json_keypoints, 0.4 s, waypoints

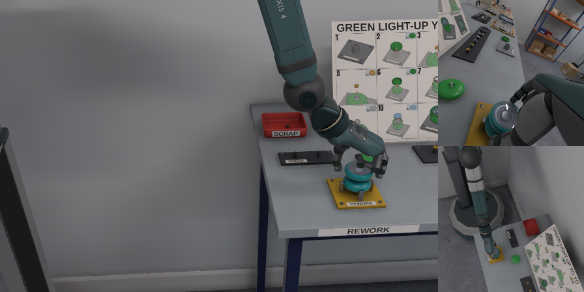R 673 -77 65, 14 23 -96, 88 -48 1, 44, tips 15 6 124, 15 87 126, 6 44 71. Camera 263 -808 627, 14 83 -53, 98 -17 -2
{"arm": {"points": [656.7, -103.9, 180.9, 644.7, -61.0, 64.9, 701.1, -92.0, 65.4], "thumb": [15.3, 6.1, 124.3], "index": [14.6, 87.1, 125.5], "middle": [6.2, 43.9, 71.1]}}

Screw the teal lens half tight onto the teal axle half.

{"arm": {"points": [672.4, -57.0, 184.7, 641.9, -76.3, 65.8, 706.4, -72.6, 66.2], "thumb": [15.3, 6.2, 124.3], "index": [14.7, 87.6, 125.5], "middle": [6.2, 43.4, 74.0]}}
